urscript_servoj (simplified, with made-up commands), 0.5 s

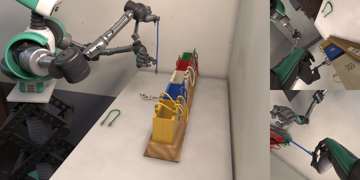R joints 103 53 -68 95 124 -44 -115, 595 -85 442, 89 42 -19, -45 88 -14, 0, tips 18 35 106, 19 56 107, 7 45 63, -10 43 56, -22 42 51. L joints 60 25 -48 81 125 -51 -154, 589 -70 217, 65 -76 -8, 76 65 1, 10, tips 17 -29 107, 17 -65 108, 6 -43 74, -10 -40 66, -21 -39 60. Torso joints 248. Base. Camera 344 -1263 641, 11 90 -42, 99 -13 -1
right: servoj([1.8011, 0.9250, -1.1888, 1.6521, 2.1626, -0.7690, -2.0067])
right: rq_move(255)
right: set_thumb([0.018, 0.035, 0.106])
right: set_index([0.019, 0.056, 0.107])
right: set_middle([0.007, 0.045, 0.063])
right: set_ring([-0.010, 0.043, 0.056])
right: set_little([-0.022, 0.042, 0.051])
left: servoj([1.0550, 0.4379, -0.8368, 1.4151, 2.1735, -0.8986, -2.6939])
left: rq_move(227)
left: set_thumb([0.017, -0.029, 0.107])
left: set_index([0.017, -0.065, 0.108])
left: set_middle([0.006, -0.043, 0.074])
left: set_ring([-0.010, -0.040, 0.066])
left: set_little([-0.021, -0.039, 0.060])
set_torso([0.248])
set_base([0.000, 0.000, 0.0000])

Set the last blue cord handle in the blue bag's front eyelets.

right: servoj([1.8022, 0.9257, -1.1880, 1.6526, 2.1631, -0.7703, -2.0061])
right: rq_move(254)
right: set_thumb([0.019, 0.048, 0.101])
right: set_index([0.022, 0.042, 0.098])
right: set_ring([-0.010, 0.042, 0.056])
right: set_little([-0.021, 0.042, 0.051])
left: servoj([1.0607, 0.3350, -0.8530, 1.2577, 2.1902, -0.9142, -2.8192])
left: rq_move(228)
left: set_middle([0.006, -0.044, 0.075])
left: set_little([-0.021, -0.039, 0.059])
set_base([0.000, 0.000, 0.0004])
